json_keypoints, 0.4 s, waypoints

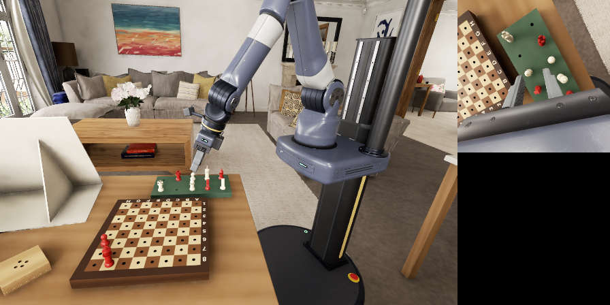R 512 -8 879, 31 -18 -93, -51 -86 0, 36. Base. Camera 683 601 1182, -38 -84 -39, -92 40 4
{"arm": {"points": [474.7, 13.9, 990.4, 526.2, 15.8, 878.6, 497.8, -32.0, 878.5]}, "base": [0.0, 0.0, 0.000]}

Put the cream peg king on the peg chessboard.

{"arm": {"points": [437.8, -16.7, 986.1, 488.3, -23.7, 874.0, 452.1, -65.9, 874.1]}, "base": [0.0, -0.1, 0.000]}
